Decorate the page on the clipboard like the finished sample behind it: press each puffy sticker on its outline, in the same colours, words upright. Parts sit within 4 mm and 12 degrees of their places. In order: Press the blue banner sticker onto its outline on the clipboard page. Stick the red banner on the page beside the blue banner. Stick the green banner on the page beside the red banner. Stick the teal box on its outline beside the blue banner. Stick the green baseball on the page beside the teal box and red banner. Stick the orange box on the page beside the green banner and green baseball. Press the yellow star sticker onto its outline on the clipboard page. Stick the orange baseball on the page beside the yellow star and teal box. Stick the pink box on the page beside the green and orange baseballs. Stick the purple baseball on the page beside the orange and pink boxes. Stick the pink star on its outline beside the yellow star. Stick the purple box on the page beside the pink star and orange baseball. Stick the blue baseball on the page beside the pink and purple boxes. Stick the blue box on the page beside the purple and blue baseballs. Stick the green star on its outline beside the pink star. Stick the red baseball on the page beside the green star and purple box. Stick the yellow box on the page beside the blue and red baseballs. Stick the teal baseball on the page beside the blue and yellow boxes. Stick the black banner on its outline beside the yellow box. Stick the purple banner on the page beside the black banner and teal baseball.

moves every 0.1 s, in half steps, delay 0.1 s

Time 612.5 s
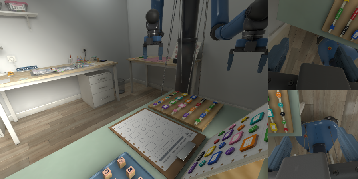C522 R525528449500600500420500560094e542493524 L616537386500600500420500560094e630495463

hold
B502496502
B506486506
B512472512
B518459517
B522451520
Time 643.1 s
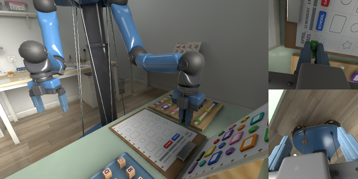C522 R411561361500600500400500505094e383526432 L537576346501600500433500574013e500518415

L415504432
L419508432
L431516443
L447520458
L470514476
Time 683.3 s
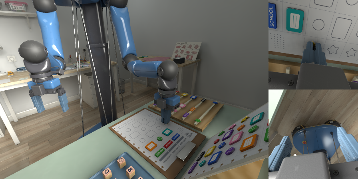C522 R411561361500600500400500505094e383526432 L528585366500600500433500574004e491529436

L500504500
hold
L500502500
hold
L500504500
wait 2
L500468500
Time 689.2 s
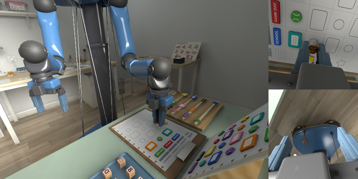C522 R411561361500600500400500505094e383526432 L519582358500600500433500574018e489528432

L500514500500498500510
L500506502500498500508
L500500500
hold
hold
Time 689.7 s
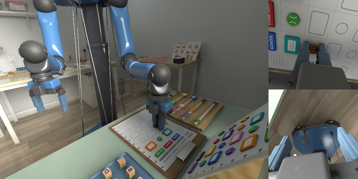C522 R411561361500600500400500505094e383526432 L519586358500600500432500573024e489528432

hold
hold
L500494500
L500492500
L500494502
L500496502
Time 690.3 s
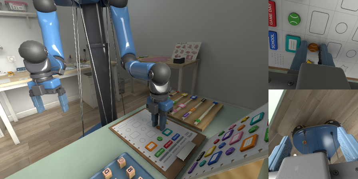C522 R411561361500600500400500505094e383526432 L519585358500600500432500573026e489528432

hold
hold
L500500500500500500481
hold
hold
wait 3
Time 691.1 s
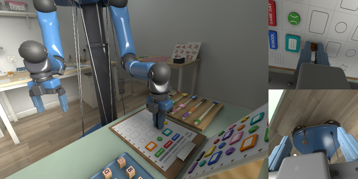C522 R411561361500600500400500505094e383526432 L519585358500600500432500573006e489528432

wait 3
L500502500
L500504500
hold
L500502500
hold
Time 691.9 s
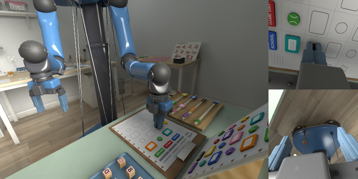C522 R411561361500600500400500505094e383526432 L519586358500600500432500573005e489528432

L500504500
hold
hold
hold
L500498500
L500468500
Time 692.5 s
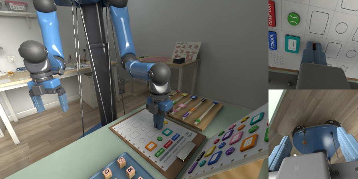C522 R411561361500600500400500505094e383526432 L519586358500600500432500573005e489528432

L503438505500500500533
L521448520
L541478542
L560496562
L572500572
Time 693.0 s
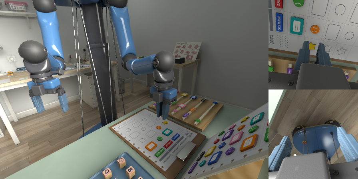C522 R411561361500600500400500505094e383526432 L525576364500600500432500573025e490529434

L578500577
L579500579
L578500577
L576500575
L566500565
